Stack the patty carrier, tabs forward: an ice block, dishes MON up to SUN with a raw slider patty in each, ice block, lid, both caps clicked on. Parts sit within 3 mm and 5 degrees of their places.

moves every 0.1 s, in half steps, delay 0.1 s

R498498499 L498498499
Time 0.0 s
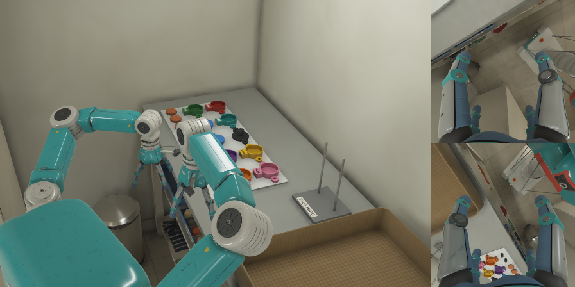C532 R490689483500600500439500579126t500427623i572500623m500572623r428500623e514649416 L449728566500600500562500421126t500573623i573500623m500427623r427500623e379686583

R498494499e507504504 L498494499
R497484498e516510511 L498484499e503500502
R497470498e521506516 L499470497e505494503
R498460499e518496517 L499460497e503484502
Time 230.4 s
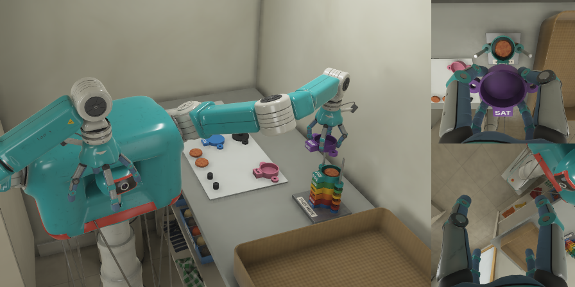C532 R441648446500600500589500545126t500427623i572500623m500572623r428500623e381629426 L592691561500600501590500456070t500541623i542500623m500457623r458500623e540637509

Li471498492r529498492
Li471498492r529498492
L498496503i471498492r529498492
Li471498492r529498492
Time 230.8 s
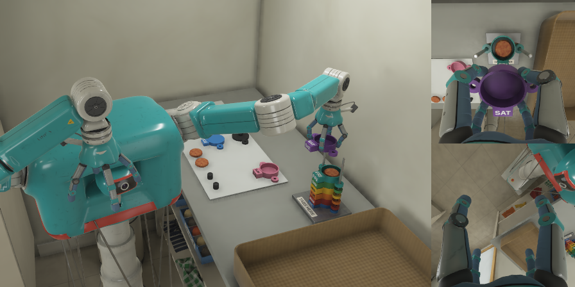C532 R441648446500600500589500545126t500427623i572500623m500572623r428500623e381629426 L592691561500600501590500456070t500541623i542500623m500457623r458500623e540637509

Li471498492r529498492
L499498502i471498492r529498492
Li471498492r529498492
L510500506i471498492r529498492
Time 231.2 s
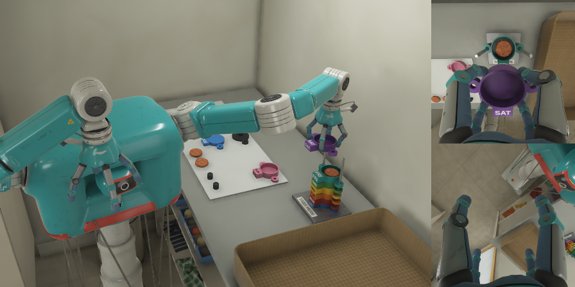C532 R441648446500600500589500545126t500427623i572500623m500572623r428500623e381629426 L591691561500600501590500456070t500541623i542500623m500457623r458500623e540637510

L533506514i471498492r529498492
L548512517i471498492r529498492
L548516517i471498492r529498492
L533516514i471498492r529498492
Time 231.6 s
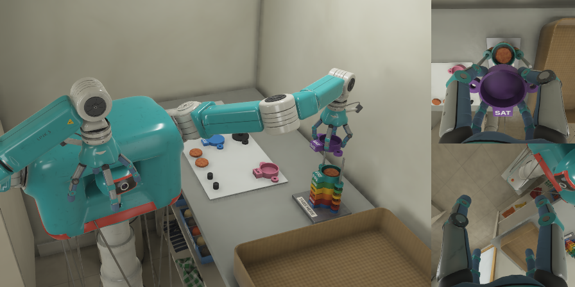C532 R441648447500600500589500545126t500427623i572500623m500572623r428500623e381629426 L599693564500600501590500456070t500541623i542500623m500457623r458500623e546640515

L517518507i471498492r529498492e511506513
L505522503i471498492r529498492
L499528502i471498492r529498492
L499544502i471498492r529498492
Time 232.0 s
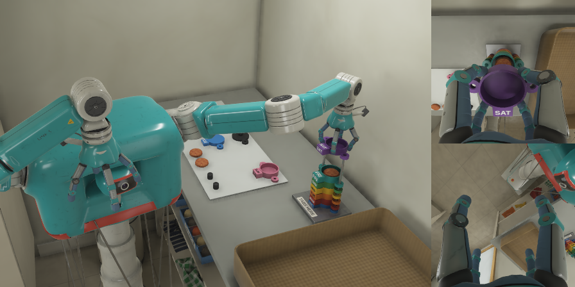C532 R441648447500600500589500545126t500427623i572500623m500572623r428500623e381629426 L602697565500600500590500456070t500541623i542500623m500457623r458500623e548642517

L499566502i471498492r529498492
L499574502i471497492r529497492
L499568502i471497492r529497492e508532498
L499550502i471497492r529497492e506520501
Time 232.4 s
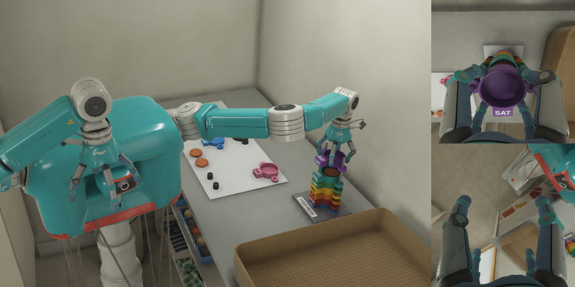C532 R441648446500600500589500545126t500427623i572500623m500572623r428500623e381629426 L602712565500600501590500457070t500541623i542500623m500457623r458500623e550650516

L499530502i471497492r529497492
L499514502t500490498i485499497m500516497r515499497
L499504502t500499500i500500501m500501500r501500500
Lt500502500i501500500m500499500r499500500
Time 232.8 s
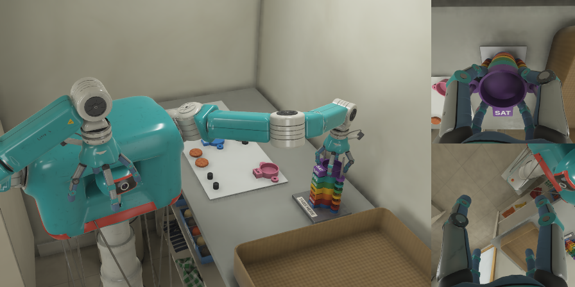C532 R441648446500600500589500545126t500427623i572500623m500572623r428500623e381629426 L603719565500600501590500456070t500541623i542500623m500457623r458500623e551652516

Lt500503500i502500500m500498500r498500500
Lt500503500i503500500m500497500r497500500
Lt500507500i507500500m500494500r494500500
Li505500500
Lt500504500m500497500
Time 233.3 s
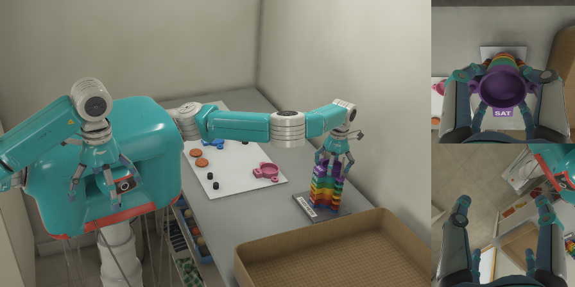C532 R441648447500600500589500545126t500427623i572500623m500572623r428500623e381629426 L603719565500600500590500457080t500546623i546500623m500453623r454500623e551652516

hold
hold
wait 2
L499472502
L499444502
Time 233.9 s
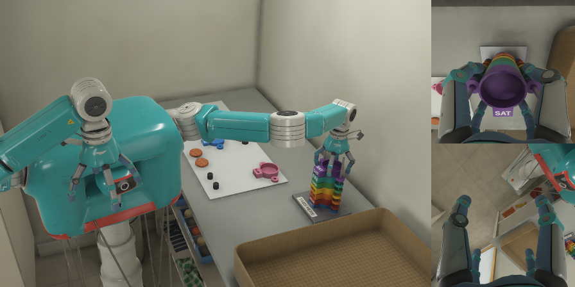C532 R441648447500600500589500545126t500427623i572500623m500572623r428500623e381629426 L603717565500600501590500457086t500550623i549500623m500450623r450500623e550651516

L498420499
L496404503t500495500i496500500m500504500r504500500e487450507
L485402510t500494500i495500500m500510500r505500500
L468414521i495500500m500505500r505500500
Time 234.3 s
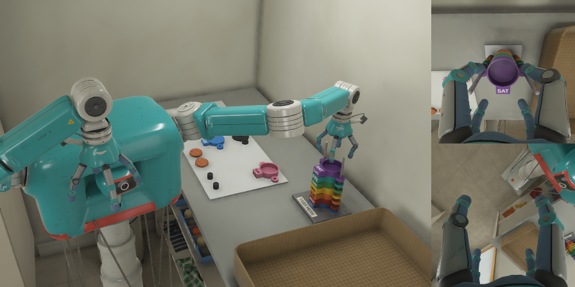C532 R441648446500600500589500545126t500427623i572500623m500572623r428500623e381629426 L602700565500600500590500456082t500547623i548500623m500452623r452500623e548644516

L443448537t500495500i495500500m500505500r505500500
L423480551t500495500i495500500m500504500r505500500
L412496559500498500500t500499500i499500500m500501500r501500500e487474499
L411498558t500494499i490500499m500510499r510500499
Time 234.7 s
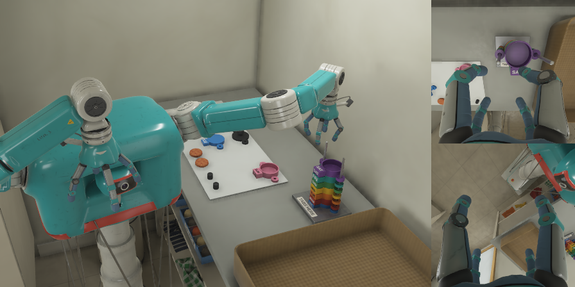C532 R441648446500600501589500545126t500427623i572500623m500572623r428500623e381629426 L586692575501600500590500457069t500541623i542500623m500459623r458500623e544635516

L409504557t500499500i498500500m500502500r503500500
L410514555t500494499i491500499m500509499r509500499
L413524554t500501500i502500500m500497500r498500500
L415530554e509486530
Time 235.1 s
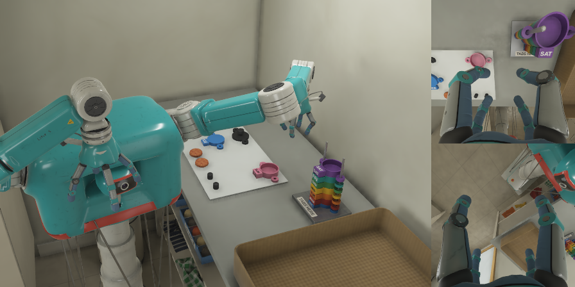C532 R441648446500600501589500545126t500427623i572500623m500572623r428500623e381629426 L567695587501600500590500457059t500537622i536500623m500465623r464500623e544632519

L416538552500498500500t500503501
L418546548
L421548547
L422550546
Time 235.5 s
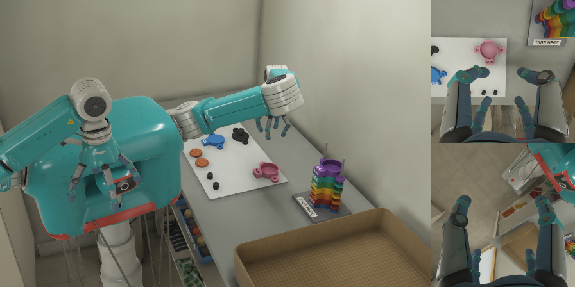C532 R441648447500600501589500545126t500427623i572500623m500572623r428500623e381629426 L549705598501600500591500458066t500540623i539500623m500460623r461500623e548630528

L420550545
L420550545
L420550545
L420552545
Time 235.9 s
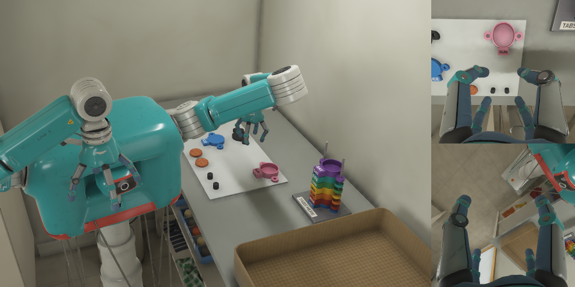C532 R441648447500600501589500545126t500427623i572500623m500572623r428500623e381629426 L534715606500600500591500458066t500540623i539500623m500460623r461500623e552631540

L418552544
L418550544500498500500
L418548544
L418550544
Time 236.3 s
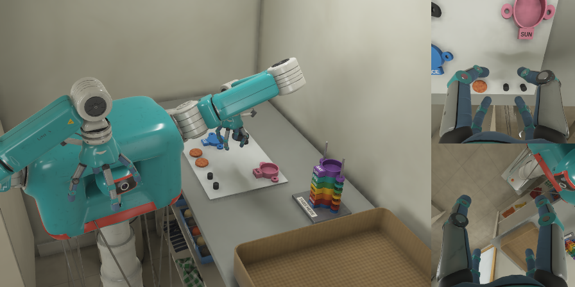C532 R441648447500600501589500545126t500427623i572500623m500572623r428500623e381629426 L514728616500600500591500459066t500540623i539500623m500460623r461500623e555637570

L418550541
L419550539
L427544537
L438536529
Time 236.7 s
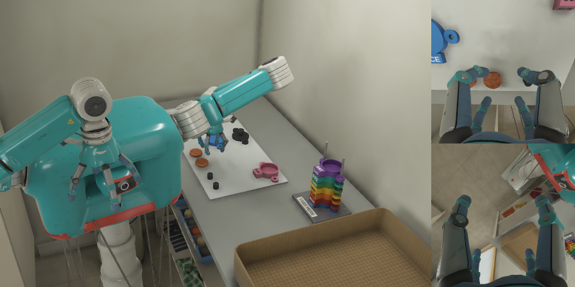C532 R441648447500600501589500545126t500427623i572500623m500572623r428500623e381629426 L497739625500600499591499459066t500540623i539500623m500460623r461500623e549646594

L459524521
L480512512
L491504504
hold
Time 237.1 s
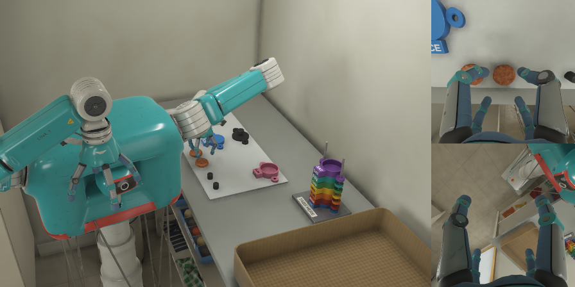C532 R441648447500600500589500545126t500427623i572500623m500572623r428500623e381629426 L491743627500600500591500459066t500540623i539500623m500460623r461500623e546650601

hold
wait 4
L501498498
hold
hold
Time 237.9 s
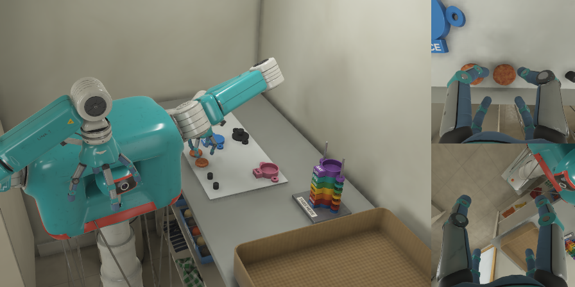C532 R441648447500600500589500545126t500427623i572500623m500572623r428500623e381629426 L491743627500600500591500459066t500540623i539500623m500460623r461500623e546650601

hold
L497520498
L494540494
L495550497
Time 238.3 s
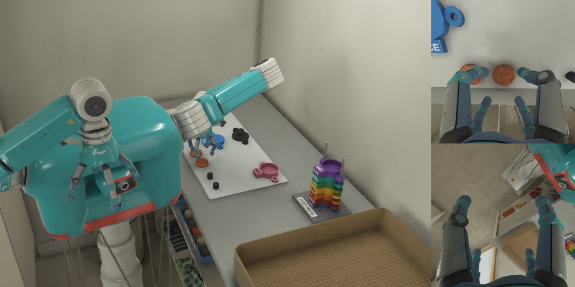C532 R441648447500600500589500545126t500427623i572500623m500572623r428500623e381629426 L490745627500600500591500459066t500540623i539500623m500460623r461500623e545651602

L497550498
L498536499
L500520500
hold
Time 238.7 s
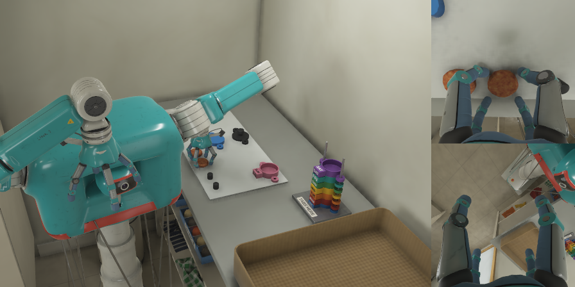C532 R441648447500600500589500545126t500427623i572500623m500572623r428500623e381629426 L490755626500600500591500459066t500540623i539500623m500460623r461500623e542655607

hold
L499498502
Lt500491499i492500500m500508500r508500500
Lt500488499i488500500m500512500r512500500
Lt500489500i489500500m500512500r511500500
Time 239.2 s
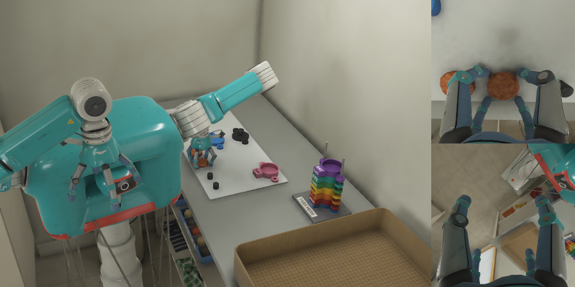C532 R441648447500600500589500545126t500427623i572500623m500572623r428500623e381629426 L490756626500600500591500459058t500535623i536500623m500464623r464500623e542656607

Lt500497499i496500499m500504499r504500499
Lt500496499i493500498m500507498r507500498
L500500500t500496498
Li493500498
hold
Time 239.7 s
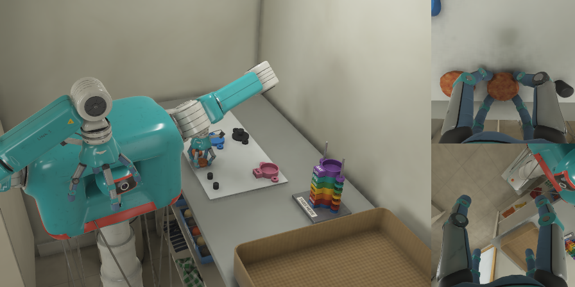C532 R441648447500600500589500545126t500427623i572500623m500572623r428500623e381629426 L490756626500600500591500459049t500531622i531500623m500468623r469500623e542656607

hold
L500472500
L503444499
L518422492
L537414484
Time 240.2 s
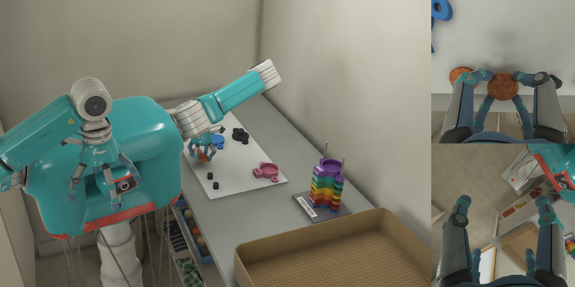C532 R441648447500600500589500545126t500427623i572500623m500572623r428500623e381629426 L490748626500600500591500459049t500531622i531500623m500468623r469500623e544653605

L560422474
L579438466
L587446464
L588446462
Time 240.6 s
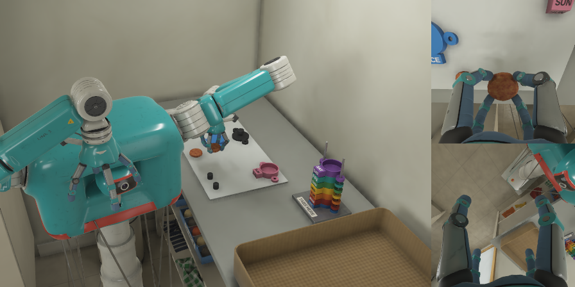C532 R441648447500600500589500545126t500427623i572500623m500572623r428500623e381629426 L505733620500600500591500459049t500531622i531500623m500468623r469500623e552642586

L587446459
L587448459
L584448460
L584448460
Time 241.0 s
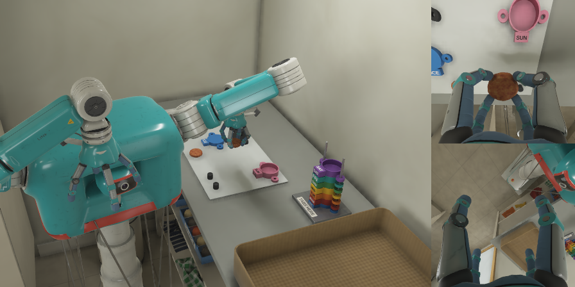C532 R441648447500600500589500545126t500427623i572500623m500572623r428500623e381629426 L526720610500600500591500459049t500531622i531500623m500468623r469500623e554631553

L585446458500502500500
L585446458
L583448457
L582448456
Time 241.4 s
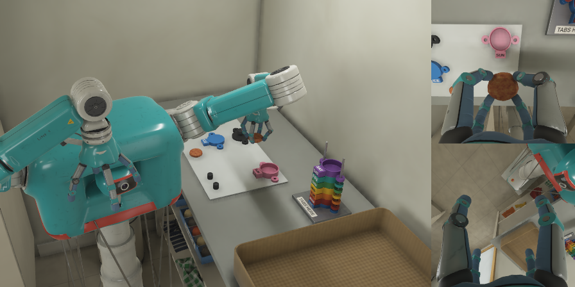C532 R441648446500600500589500545126t500427623i572500623m500572623r428500623e381629426 L544709601500600501591500458049t500531622i531500623m500468623r469500623e549629533

L583448454
L583448454
L584450453
L585456451
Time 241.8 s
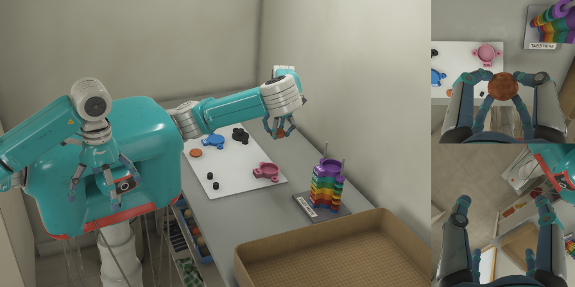C532 R441648446500600500589500545126t500427623i572500623m500572623r428500623e381629426 L563698590500600501591500458049t500531622i531500623m500468623r469500623e545631521

L587464450
L588470448498502499500
L589480447
L588488444e506514494
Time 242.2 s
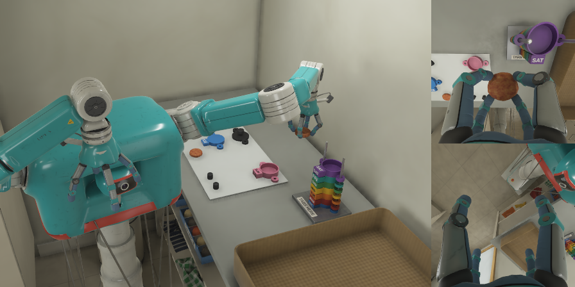C532 R441648447500600500589500545126t500427623i572500623m500572623r428500623e381629426 L580692580500600500590500457049t500531622i531500623m500468623r469500623e544633517

L589494442500500500500e509516500
L584504444e514522503
L565536458e517534503
L542568473e519542499
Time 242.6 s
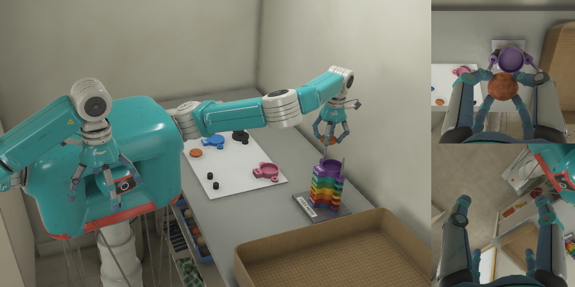C532 R441648446500600500589499545126t500427623i572500623m500572623r428500623e381629426 L600695567500600501590501457049t500531622i531500623m500468623r469500623e547639517

L520582488e515542497
L505576498
L499552502
L498526503
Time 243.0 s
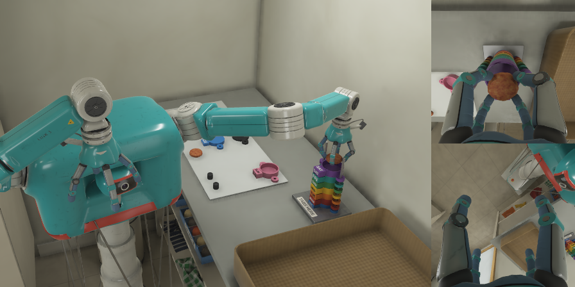C532 R441648446500600500589500545126t500427623i572500623m500572623r428500623e381629426 L603710565500600500590500457049t500531622i531500623m500468623r469500623e549646517

L499510502
hold
hold
L499498502
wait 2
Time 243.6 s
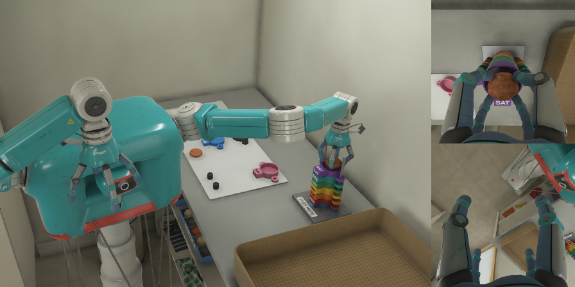C532 R441648446500600500589500545126t500427623i572500623m500572623r428500623e381629426 L603713565500600500590500457049t500531622i531500623m500468623r469500623e550648516

hold
hold
L498496503
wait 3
L496502503
L498508503t500497500i496501499m500505499r505501499
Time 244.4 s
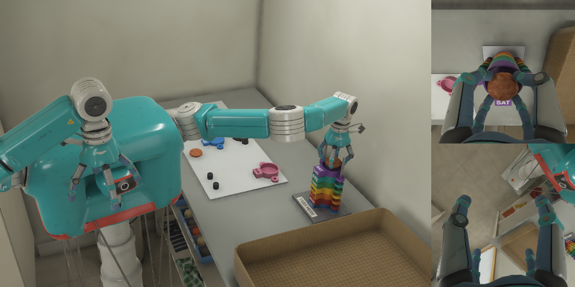C532 R441648446500600500589500545126t500427623i572500623m500572623r428500623e381629426 L602713565500600500590500457049t500531622i531500623m500468623r469500623e550648516

Lt500499500i499500500m500502500r502500500
Lt500501500i501500500m500499500r499500500
Lt500502500i502500500m500498500r498500500
Lt500503500i503500500m500497500r497500500
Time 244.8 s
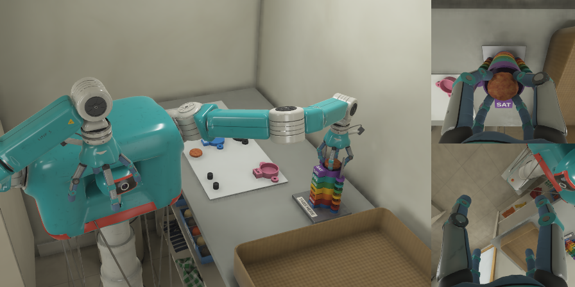C532 R441648447500600500589500545126t500427623i572500623m500572623r428500623e381629426 L602714565500600500590500457050t500531623i532500623m500468623r468500623e550649516

Lt500503500i503500500m500497500r497500500
Li503500500r497500500
Lt500502500m500498500
Lr498500500
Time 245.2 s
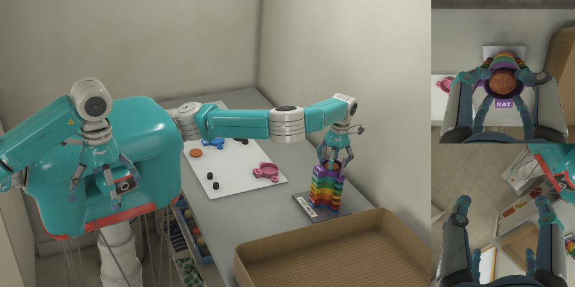C532 R441648446500600500589500545126t500427623i572500623m500572623r428500623e381629426 L602714565500600500590500457058t500535623i536500623m500464623r464500623e550649516

Lt500501500i501500500
Lt500501500
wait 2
L497496501t500496500i495500500m500505500r505500500
L497496498
Lt500496500m500505500r505500500
Lt500496500i495500500m500505500r505500500
Lt500496500m500504500r504500500
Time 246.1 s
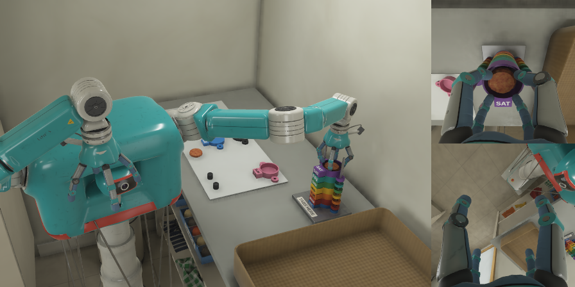C532 R441648446500600500589500545126t500427623i572500623m500572623r428500623e381629426 L602714565500600500590500457051t500533623i532500623m500468623r468500623e550649516

Lt500499500i498500500m500502500r502500500
Lt500496499i493500498m500507498r507500498
Lt500499500i498500500m500502500r502500500
Lt500496499i494500498m500506498r506500498
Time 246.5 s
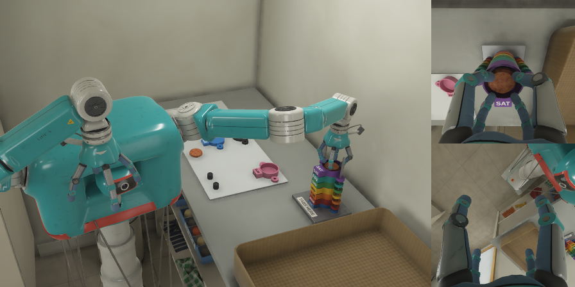C532 R441648446500600500589500545126t500427623i572500623m500572623r428500623e381629426 L602714565500600500590500457040t500528622i526500622m500474622r474500622e550649516

L499504502t500500501i500500501m500501500r501500500
L499512502i502500501m500498501r498500501
L499512502
L499506502m500497501r497500501
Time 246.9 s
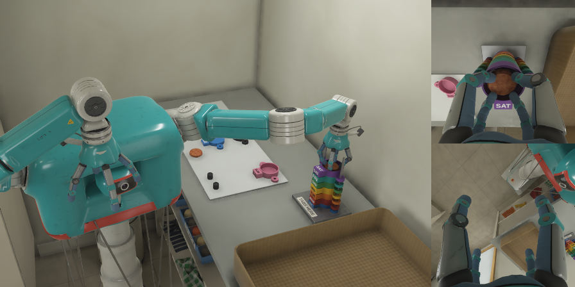C532 R441648446500600500589500545126t500427623i572500623m500572623r428500623e381629426 L602715565500600501590500457039t500528623i526500623m500475622r474500623e550649516

Lm500496501
hold
Lt500498500i499500500m500499501r501500500
Lt500495498i494500498m500504499r507500498
Lt500495498i493500498m500505499
Lr506500498
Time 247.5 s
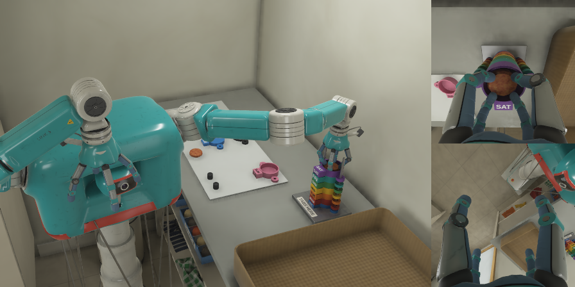C532 R441648446500600500589500545126t500427623i572500623m500572623r428500623e381629426 L602716565500600501590500457037t500526623i526500623m500476622r475500623e550650516

Lt500498500
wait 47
L500502500
hold
L501502498
hold
L500498500
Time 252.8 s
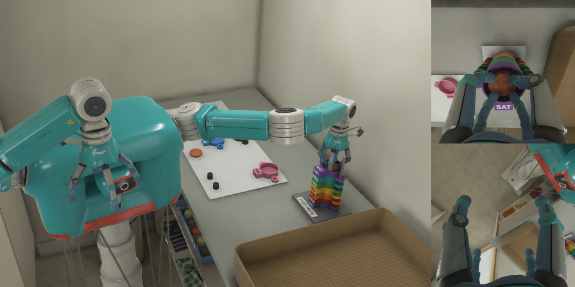C532 R441648447500600500589500545126t500427623i572500623m500572623r428500623e381629426 L602716565500600501590500457029t500522622i526500623m500480621r476500622e550650516

L500488500
L500484500t500501500i495500499m500499501r503500499
Lt500505501i503500501m500495502r496500501
L499494502t500509501i510500502m500490502r490500502
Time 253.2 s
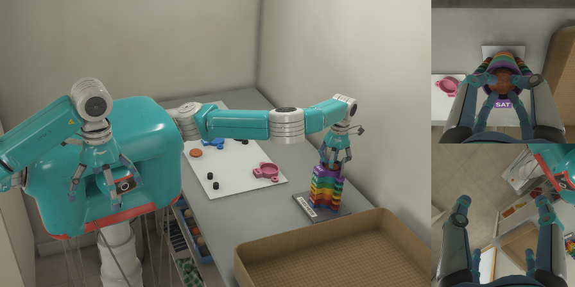C532 R441648446500600500589500545126t500427623i572500623m500572623r428500623e381629426 L602714565500600500590500457032t500523622i522500622m500478622r479500621e550649516

L499496502t500509501i511500502m500489502r489500502
Li508500501m500492501r492500501
Li504500500
hold
